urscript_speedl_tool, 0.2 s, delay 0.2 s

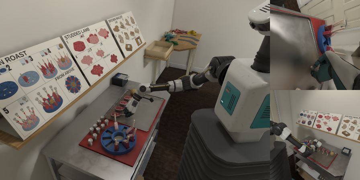R -34 850 979, -52 84 18, -16 11 -98, 0, tips 14 37 124, 16 55 126, 7 43 69, -10 40 62, -21 40 56. Base. Camera 884, 2 54 84, 100 -3 0

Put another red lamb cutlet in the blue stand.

speedl(in_tool([-0.155, -0.047, -0.085, -0.09, -0.02, -0.17]), a=5)
rq_move(255)
set_thumb([0.001, -0.022, 0.006])
set_index([-0.005, 0.020, 0.010])
set_middle([0.000, 0.005, -0.004])
set_ring([0.000, 0.005, -0.007])
set_little([-0.002, 0.005, -0.006])
set_base([0.000, 0.000, 0.00])
